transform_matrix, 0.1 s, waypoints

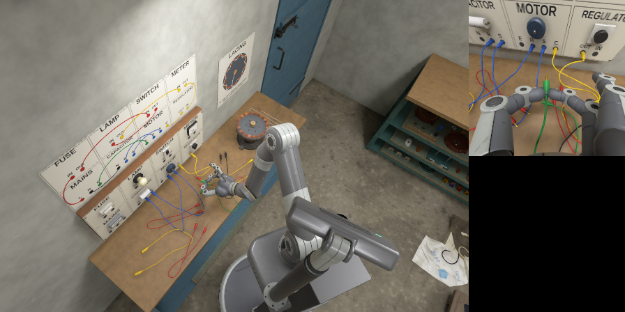R 562 204 968, 67 54 -51, 63 -78 -1, 4, tips 0 -16 159, 30 94 177, 0 12 161, -30 95 176. Base. Camera -119 443 2381, 47 -26 -85, -38 -92 7
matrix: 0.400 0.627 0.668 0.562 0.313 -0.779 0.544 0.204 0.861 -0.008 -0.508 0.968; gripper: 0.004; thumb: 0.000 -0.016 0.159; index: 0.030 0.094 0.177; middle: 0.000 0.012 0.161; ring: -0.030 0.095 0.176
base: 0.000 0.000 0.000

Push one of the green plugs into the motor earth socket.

matrix: 0.282 0.648 0.707 0.576 0.233 -0.761 0.605 0.187 0.931 -0.006 -0.366 0.968; gripper: 0.000; thumb: 0.000 0.001 0.148; middle: 0.000 -0.015 0.143; ring: -0.030 0.094 0.177
